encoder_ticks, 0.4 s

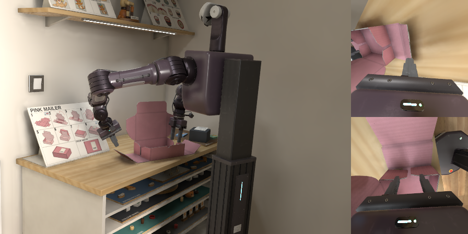R joints 78 35 -100 95 -69 -9 58, 459 -117 80, 1 9 -100, -100 -1 -1, 55. L joints 55 71 -78 96 -51 13 103, 462 270 90, 13 -51 -85, 20 85 -49, 0. Torso joints 769. Base. Camera -1112 1118 569, 78 -60 -18, -60 -79 7
2937,2448,909,3128,1261,1947,2706,55,2677,2855,1160,3145,1466,2196,3214,0,769,0,0,2048

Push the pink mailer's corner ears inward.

2928,2444,903,3117,1266,1948,2700,56,2617,2848,1166,3108,1535,2195,3306,0,769,0,0,2048
